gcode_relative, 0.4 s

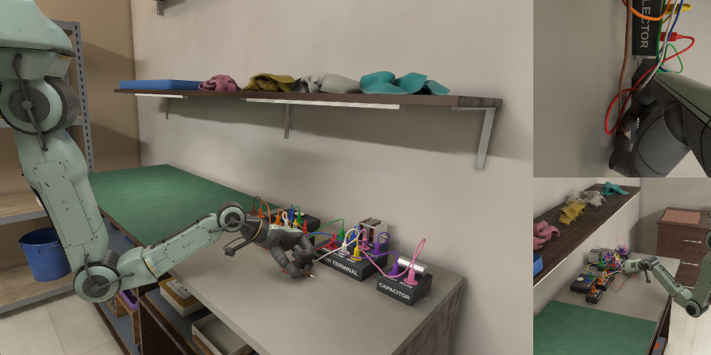R 585 -313 6, 15 -76 -63, 98 19 1, 0, tips 22 42 128, 24 69 130, 8 53 82, -13 49 73. Base. Camera -25 -810 468, 65 72 -25, 75 -66 3

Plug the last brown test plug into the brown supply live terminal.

G91 G1 X12.3 Y22.6 Z37.1 A3.5 B-3.2 C-5.4 S0.2
M100 (thumb) -0.3 1.7 -0.7
M100 (index) 1.2 -3.3 -2.4
M100 (middle) 0.0 0.6 -4.1
M100 (ring) 0.0 1.4 -3.8
